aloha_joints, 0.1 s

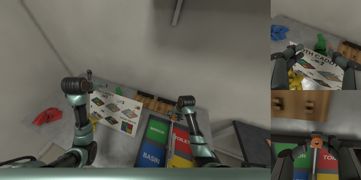R joints 4 14 105 14 -109 108, 434 -300 877, 1 0 -100, -24 -97 0, 20, tips 0 -19 145, 12 18 146, -12 19 146. L joints 16 0 132 0 -104 90, 545 238 1127, 69 0 -72, 0 -100 0, 59, tips 0 39 146, 12 -38 147, -12 -38 147. Torso joints 796. Base. Head 0 49. Camera 132 0 1555, 66 0 -75, 0 -100 0
[0.279, 0.007, 2.302, 0.007, -1.814, 1.574, 0.47, 0.000, 0.039, 0.146, 0.012, -0.038, 0.147, -0.012, -0.038, 0.147, 0.073, 0.236, 1.839, 0.248, -1.894, 1.878, 0.16, 0.000, -0.019, 0.145, 0.012, 0.018, 0.146, -0.012, 0.019, 0.146, 0.796, 0.000, 0.000, 0.000, 0.000, 0.849]

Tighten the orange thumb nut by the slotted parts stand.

[0.278, 0.008, 2.303, 0.008, -1.814, 1.575, 0.48, 0.000, 0.038, 0.146, 0.012, -0.038, 0.147, -0.012, -0.038, 0.147, 0.079, 0.233, 1.836, 0.243, -1.900, 2.344, 0.04, 0.000, -0.008, 0.141, 0.012, 0.010, 0.143, -0.012, 0.011, 0.143, 0.796, 0.000, 0.000, 0.000, 0.000, 0.849]
